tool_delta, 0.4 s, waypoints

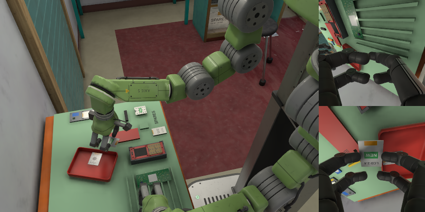R -200 772 555, -13 99 4, -30 0 -95, 31, tips 19 -24 131, 18 23 131, -18 16 129, -18 -16 128. L -53 753 318, -30 77 57, -2 59 -81, 0, tips 0 0 147, 18 -11 108, -18 -11 109, -18 11 109. Base. Camera 1664, -1 73 68, 100 2 0

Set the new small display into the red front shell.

R593500490494501449485t500505498i500493497m500501500r500500500 L500500500500500500501t501500500i500500500m500500500r500500500 B500500500
